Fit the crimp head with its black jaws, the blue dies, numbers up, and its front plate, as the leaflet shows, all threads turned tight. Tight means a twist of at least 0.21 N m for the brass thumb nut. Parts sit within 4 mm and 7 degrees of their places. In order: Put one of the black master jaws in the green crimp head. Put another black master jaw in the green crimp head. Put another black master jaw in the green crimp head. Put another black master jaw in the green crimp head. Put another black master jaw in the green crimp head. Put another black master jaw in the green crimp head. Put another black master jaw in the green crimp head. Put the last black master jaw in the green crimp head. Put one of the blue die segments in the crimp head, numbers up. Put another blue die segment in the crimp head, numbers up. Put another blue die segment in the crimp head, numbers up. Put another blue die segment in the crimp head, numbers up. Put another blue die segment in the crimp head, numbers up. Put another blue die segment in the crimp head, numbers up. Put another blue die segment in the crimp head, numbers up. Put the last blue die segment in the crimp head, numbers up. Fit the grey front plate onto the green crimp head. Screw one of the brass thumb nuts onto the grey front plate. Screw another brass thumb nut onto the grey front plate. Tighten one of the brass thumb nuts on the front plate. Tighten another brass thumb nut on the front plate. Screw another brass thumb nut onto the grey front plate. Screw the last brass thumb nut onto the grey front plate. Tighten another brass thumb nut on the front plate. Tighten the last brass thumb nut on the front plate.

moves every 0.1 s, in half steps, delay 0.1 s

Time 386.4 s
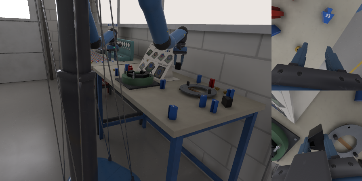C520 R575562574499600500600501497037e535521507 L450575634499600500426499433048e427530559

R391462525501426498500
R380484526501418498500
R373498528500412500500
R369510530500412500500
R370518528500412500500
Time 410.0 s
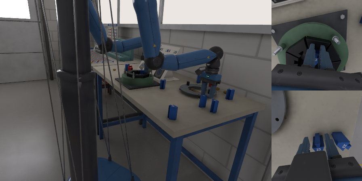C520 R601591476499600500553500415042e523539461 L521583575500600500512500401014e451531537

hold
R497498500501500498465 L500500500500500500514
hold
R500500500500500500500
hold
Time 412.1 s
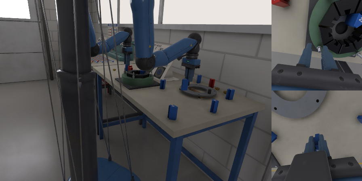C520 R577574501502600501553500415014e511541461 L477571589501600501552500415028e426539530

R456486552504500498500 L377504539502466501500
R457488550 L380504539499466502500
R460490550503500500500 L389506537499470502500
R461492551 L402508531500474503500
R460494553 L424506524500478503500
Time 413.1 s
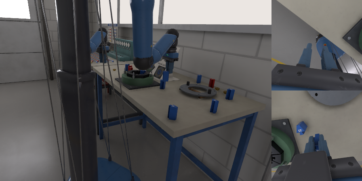C520 R553570530504600504553502415014e510541465 L435573602500600500582500442028e418540528

R458494548
R455494549500500503500
R454494547
R452494546500500503500
R452492546
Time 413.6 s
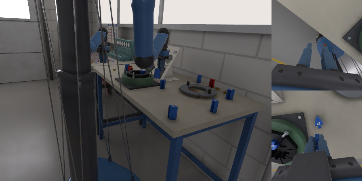C520 R541570543503600505553502415014e511540472 L435574602500600500582500442028e418540528

R452492543500496503500
R451492542502476501500
R449494541500452500500
R448494539497422497500
R446496538497398497500
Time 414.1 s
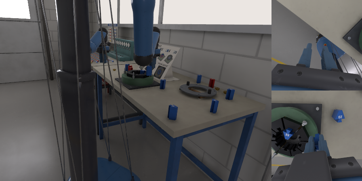C520 R527569555501600505574502432014e510538480 L435574602500600500582500442028e418540528

R445496537496388499500
R443496535496386499500
R443496533496386499500
R441496531497386500500
R438496529497386500500
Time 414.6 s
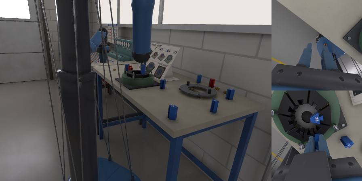C520 R511568565500600501594499534014e506535490 L435574602500600500582500442028e418540528

R438496523498386499500
R438496520498386499500
R437498517500388500500
R447498515500406500500
R461498509500430500500
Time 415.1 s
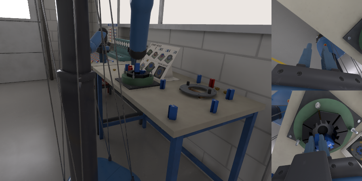C520 R494569572500600500515500599014e501533496 L435574602500600500582500442028e418540528

R478496504500460500500
hold
hold
hold
hold
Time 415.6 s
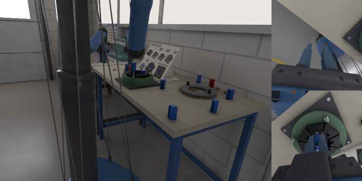C520 R490569573499600500490500599014e500532496 L435574602500600500582500442028e418540528

R501502498
R503508497
R503506497
R500502500
R500506500
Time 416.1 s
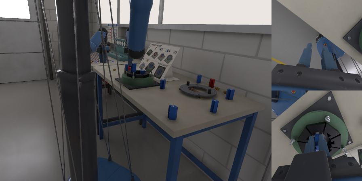C520 R490570572500600500490500600014e500533496 L435574602500600500582500442028e418540528

R500508500
R500504500
R500502500
hold
hold
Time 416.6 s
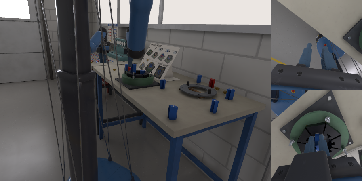C520 R490572572500600500490500600014e500533496 L435573602500600500582500442028e417540528

R500514500
R500528500
R500540500
R500550500 L500502503
R502530501
R501522498
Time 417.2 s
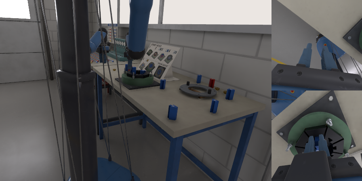C520 R490580572499600499490501600014e500533494 L435574602500600500582500442028e417540528

R501518498
R501516498501502498514
R500508500
hold
hold
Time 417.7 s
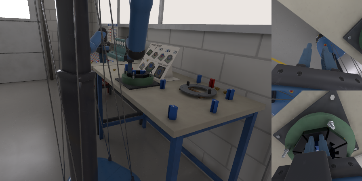C520 R490583572500600500491500600015e501533494 L434573602500600500582500442028e417540528

hold
hold
R500500497
R501486498
R503470497500498500500
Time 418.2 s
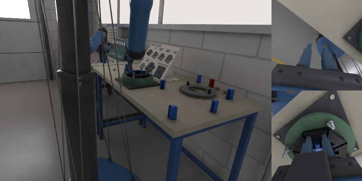C520 R490582572500600500491500600028e501534494 L435574602500600500582500442028e417540528

R519466487500494500500
R541474474500488500514
R564484460500482500500
R583494447500478500500
R597504436500472500500
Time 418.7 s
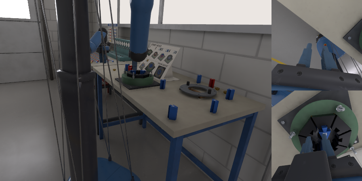C520 R504576564500600500478500597028e505537486 L434574602500600500582500442028e417540528

R607512431500470500500
R611516429498470499500
R610520431500468497500
R600522436500470497500
R589520442498474499500
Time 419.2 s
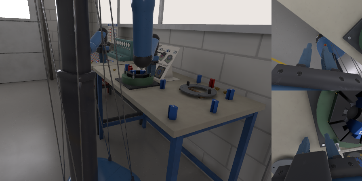C520 R533581545500600501450499587042e509540471 L435574602500600500582500442028e417540528

R570518455498480499500
R550516469500486497500
R526508485
R507502495
R500500500500500500500
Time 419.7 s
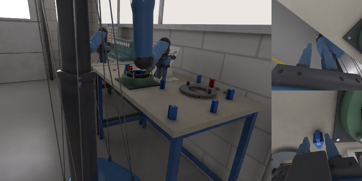C520 R545584538500600500441500581042e510540467 L435574602500600500582500442028e417540528

hold
R500500500
R500512500
R499526502
R500528503
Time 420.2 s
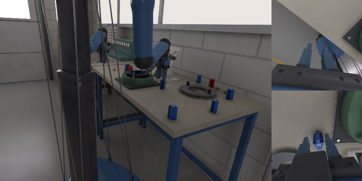C520 R545587538500600500441500581042e510540467 L435574602500600500582500442028e417540528

R499524502500500500465
R500514500
hold
hold
hold
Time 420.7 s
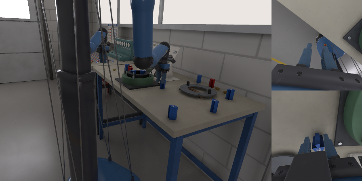C520 R545590538500600500441500581023e510540467 L435574602500600500582500442028e417540528

hold
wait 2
R500496500
R500476500
R500450506500504500500
R499432523500518500500
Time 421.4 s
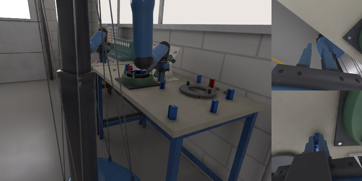C520 R545587538500600500441500581014e510540468 L435574602500600500582500442028e417540528

R499422544501536498500
R496422566504556498500
R489430583507572498500
R478442600507584501500
R465452608506594502500
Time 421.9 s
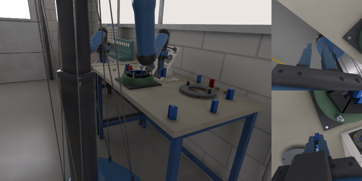C520 R543568555501600503487497599014e516536486 L435574602500600500582500442028e417540528

R449464602500596503500
R436474593496596505500
R424482582497596503500
R412492569499596502500
R407502552499590502500
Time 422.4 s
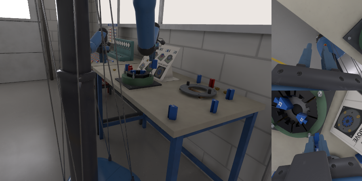C520 R526561581500600501571499570014e512526507 L435574602500600500582500442028e417540528

R411512539500582500500
R422524526500568500500
R440532514500552500500
R465526507500534500500
R486510501
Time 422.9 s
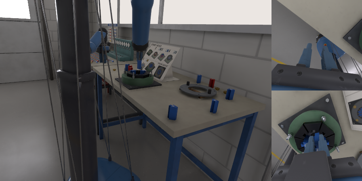C520 R505568590500600500599500510014e505524511 L434574602500600500582500442028e417540528

hold
hold
R501498498
hold
hold
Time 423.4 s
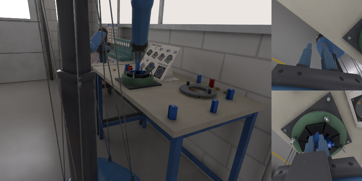C520 R504568590500600500600500510014e505524511 L435574602500600500582500442028e417540528

R501500496
R501502493
R500504494
R500506497
R498510499
R498512499
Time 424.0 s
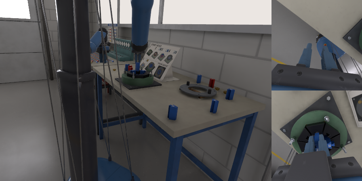C520 R505570589500600500600500510014e505525510 L435574602500600500582500442028e417540528

hold
R501500498
hold
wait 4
R501496498
hold
